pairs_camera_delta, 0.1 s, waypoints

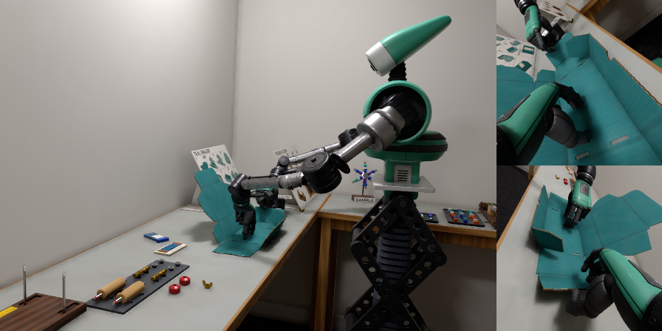R 83 186 1934, -4 100 -1, -68 -3 -74, 23, tips 19 21 105, 16 74 108, 7 44 74, -10 40 66, -21 39 60. L -3 247 1696, -6 99 14, -25 12 -96, 50, tips 15 -14 125, 24 -79 125, 6 -80 125, -10 -40 66, -22 -39 59. Base. Camera 1292, 5 -99 -14

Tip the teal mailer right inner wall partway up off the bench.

R: position x=-5 y=+2 z=-17 rotation rx=-0.4 ry=+0.8 rz=+0.0 grip=-4 thumb thumb_x=+3 thumb_y=+4 thumb_z=-1 index index_x=+0 index_y=+0 index_z=+0 middle middle_x=+0 middle_y=-1 middle_z=+1 ring ring_x=+0 ring_y=+0 ring_z=+0 little little_x=+0 little_y=+0 little_z=-1 | L: position x=+3 y=+20 z=-2 rotation rx=+0.0 ry=+0.1 rz=-0.7 grip=-14 thumb thumb_x=+6 thumb_y=-6 thumb_z=+0 index index_x=+0 index_y=+1 index_z=+0 middle middle_x=+0 middle_y=+0 middle_z=+0 little little_x=+0 little_y=+0 little_z=+0 | base forward=+0 left=+0 turn_left=+0.1
